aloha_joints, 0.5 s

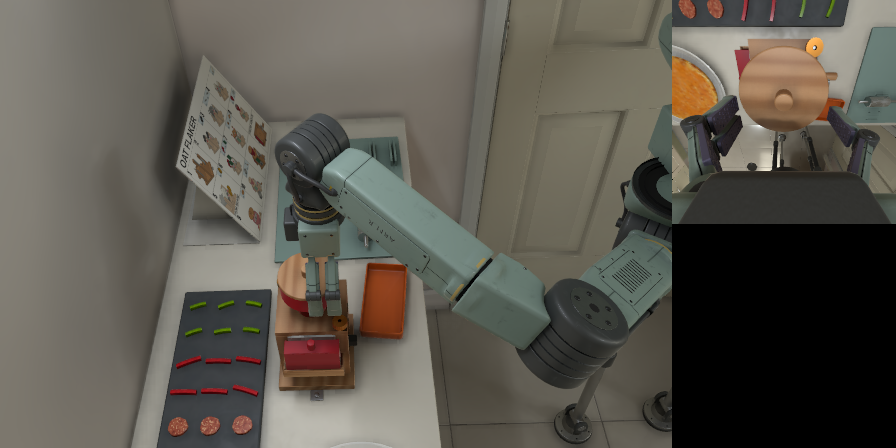R joints -45 110 73 89 69 107 140, 731 -27 952, 0 0 -100, -17 -99 0, 107. Torso joints 529. Camera 781 599 1728, -8 -68 -73, -98 17 -5
[-0.788, 1.925, 1.268, 1.546, 1.202, 1.861, 2.443, 0.89, 0.529]

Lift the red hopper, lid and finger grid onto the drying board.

[-0.733, 1.914, 1.307, 1.466, 1.243, 1.849, 2.485, 0.89, 0.529]
